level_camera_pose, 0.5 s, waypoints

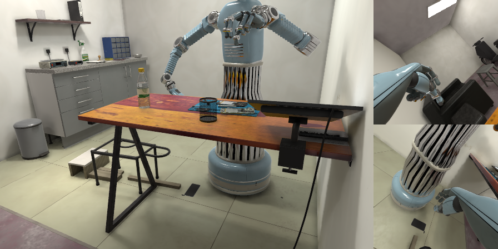R -56 487 1736, -22 97 14, 83 26 -49, 49, tips 22 107 111, 26 171 121, 6 174 125, -14 184 111, -35 168 89. L 178 4 995, -35 87 -36, 61 50 62, 40, tips 16 -61 127, 26 -117 127, 7 -118 127, -9 -63 72, -20 -61 62. Camera 1067, -1 33 94, 100 3 0
R486622684478597514583526451049t500500500i500500500m500500500r500500500l500500500 L545501499465587464561550562040t500500500i500500500m500500500r500500500l500500500

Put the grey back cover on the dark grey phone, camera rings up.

R491643681480597514580524446049t500499501m500499500l499500500 Lr500500499l500500499
